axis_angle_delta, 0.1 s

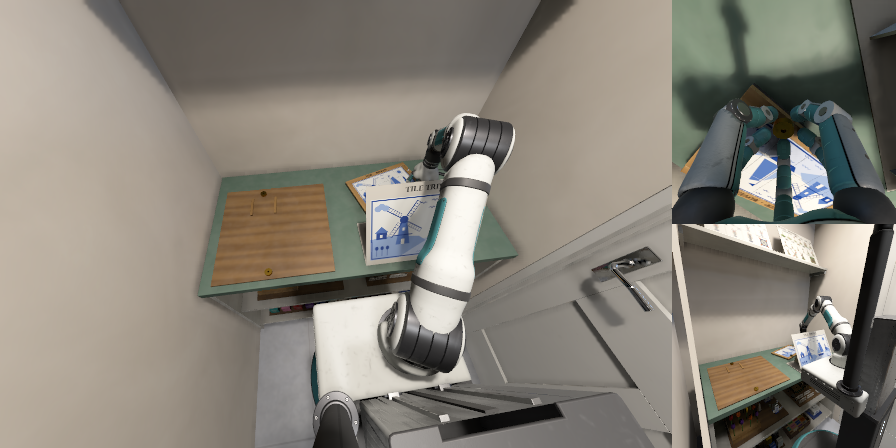R 635 -276 38, 0 0 -100, -13 99 0, 35, tips 0 -25 146, 24 -7 147, 15 21 147, -15 20 147, -24 -8 147. Base. Head -8 56. Camera 14 176 778, 55 -7 -83, -13 -99 0

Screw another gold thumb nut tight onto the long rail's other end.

position: 0.0 0.0 0.0; rotation: 0.00 0.00 1.00 25.5; gripper: 2.9; thumb: 0.0 0.4 0.0; index: -0.4 0.1 0.0; middle: -0.3 -0.4 0.0; ring: 0.3 -0.4 0.0; little: 0.4 0.2 0.0
base: 0.0 0.0 0.0
head: -0.1 0.0
